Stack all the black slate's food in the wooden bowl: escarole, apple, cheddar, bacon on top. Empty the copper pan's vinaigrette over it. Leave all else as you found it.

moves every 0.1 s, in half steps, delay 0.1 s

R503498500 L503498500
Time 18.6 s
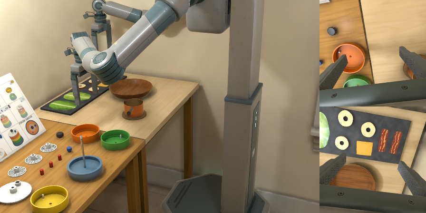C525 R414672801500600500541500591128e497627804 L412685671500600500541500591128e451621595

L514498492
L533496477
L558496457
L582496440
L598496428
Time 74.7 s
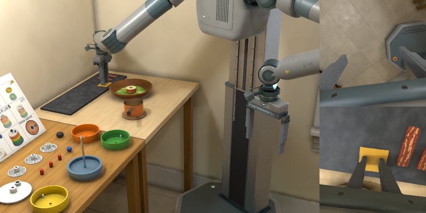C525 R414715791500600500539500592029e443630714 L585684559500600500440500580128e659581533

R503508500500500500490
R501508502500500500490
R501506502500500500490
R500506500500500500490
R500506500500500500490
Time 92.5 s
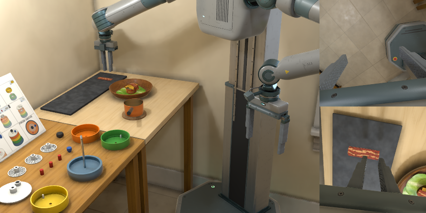C525 R417702810500600500591500459028e431609731 L585684559500600500440500580128e658581533

R500564500
R500566500
R500556500501502502500
R502542499
R503526500
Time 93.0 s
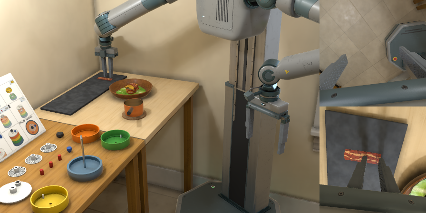C525 R417713810500600500591500458028e435616733 L585683559500600500440500580128e659581533

R502512499
R503504500500500500500
R503504500500500500490
R503504500499500498490
R503504500500500500490
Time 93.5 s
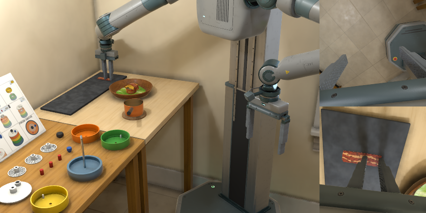C525 R417715810500600500591500458018e435616733 L585684559500600500440500580128e658581533

R500504500500500500491
R500504500500500500492
R500504500500500500497
hold
hold
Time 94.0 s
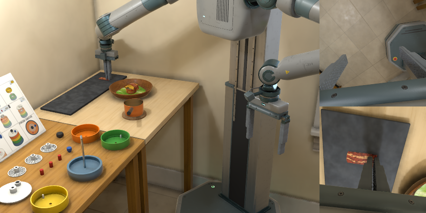C525 R417715810500600500591501458004e435616733 L585684559500600500440500580128e658581533

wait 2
R503476500499500498496
R502444499e479464488
R505402497
R510374486498500501509
R527372462
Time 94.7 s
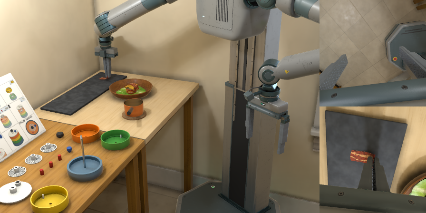C525 R417704809500600500591500458004e431610730 L585683559500600500440500580128e658581533

R540384432
R557418404500502500500
R567450384
R575476371
R579490366499502498500
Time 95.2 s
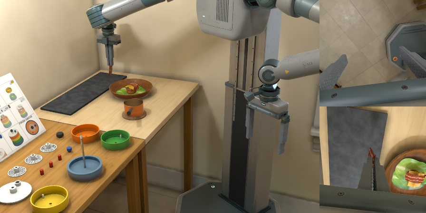C525 R426689794499600501590501457004e427601710 L585684559500600500440500580128e658582533

R580498367
R578508374
R571526396
R562546422
R558554447499502498500
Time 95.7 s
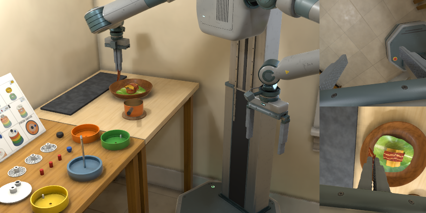C525 R440690770499600500590501457004e432602688 L585684559500600500440500580128e658581533

R558552461
R559544468
R558536474
R553536477
R547536479
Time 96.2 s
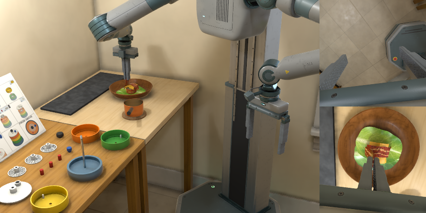C525 R451699762500600500590500456004e436609683 L585684559500600500440500580128e659581533

R539538482
R534536486
R523526491
hold
hold
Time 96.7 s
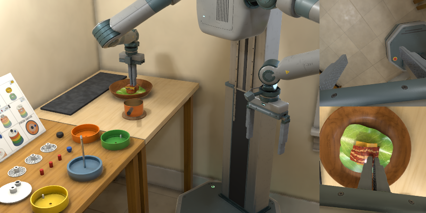C525 R458706759500600500590500456004e440614681 L585684559500600500440500580128e659581533

hold
hold
hold
hold
hold
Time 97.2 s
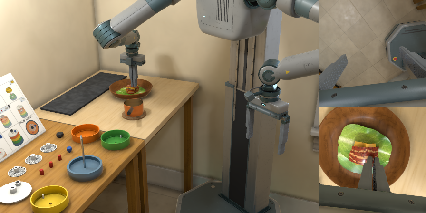C525 R458706759500600500590500456004e440614681 L585684559500600500440500580128e658581533

R500500503
hold
hold
R501500502500500500514
hold
R501500502
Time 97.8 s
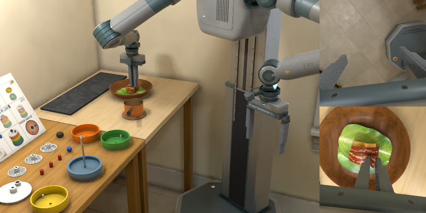C525 R458706759500600500590500456018e440614681 L585684559500600500440500580128e659581533

hold
hold
hold
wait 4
R501494502
R501472502
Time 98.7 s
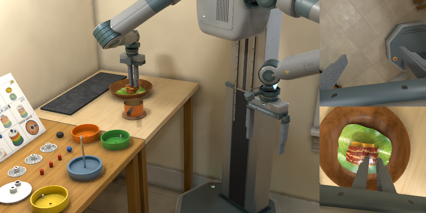C525 R458706759500600500590500456018e440614681 L585684559500600500440500580128e659581533

R500444497499498498503
R499414478500494493503
R499398454501488487504
R498408418502482479500
R498432389502476472504
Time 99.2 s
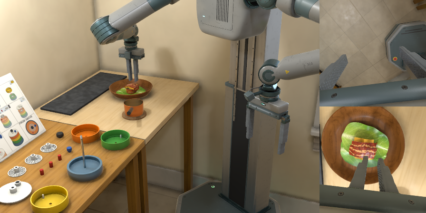C525 R458694755504600500591497459023e438604673 L585684559500600500440500580128e659581533

R498462369503470466500
R497484360505468462504
R497496357504466460500
R496500359504466460503
R496500359504466460500
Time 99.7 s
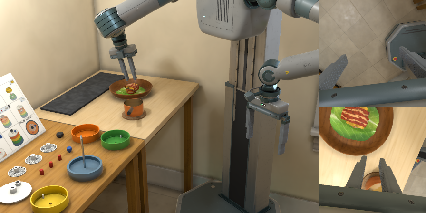C525 R457687726529596506594473480034e453592645 L585684558500600500440500580128e658581533

R494502360504466460504
R493502358502466462500
R493500358502466462504
R493500358502466462500e556484455
R494500360502468462503e531472471
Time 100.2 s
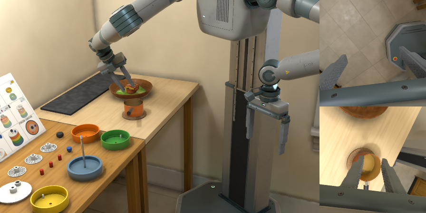C525 R456688700548586517587451498042e469588630 L586684559500600500440500580128e658581533

R494508367503468463500e514480485
R492520378503472466500e503498498
R494536411503478476500e503526505
R498546445500488486500e496538512
R500538476
